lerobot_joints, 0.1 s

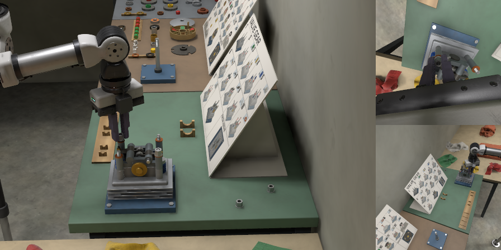R joints 94 102 -78 104 -76 98 -109, 606 -312 141, 0 0 -100, 85 52 0, 13. Torso joints 584. Base. Camera 749 -1532 890, 1 86 -51, 100 -2 -1
{"j1.pos": 93.9, "j2.pos": 101.8, "j3.pos": -78.4, "j4.pos": 103.8, "j5.pos": -75.8, "j6.pos": 98.0, "j7.pos": -109.2, "grip.pos": 12, "t1.pos": 584.1, "forward.pos": 0.0, "left.pos": 0.0, "turn_left.pos": 0.0}

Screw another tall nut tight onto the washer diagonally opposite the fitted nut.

{"j1.pos": 94.2, "j2.pos": 102.7, "j3.pos": -79.1, "j4.pos": 103.7, "j5.pos": -75.1, "j6.pos": 97.1, "j7.pos": -98.6, "grip.pos": 0, "t1.pos": 584.1, "forward.pos": 0.0, "left.pos": 0.0, "turn_left.pos": 0.0}
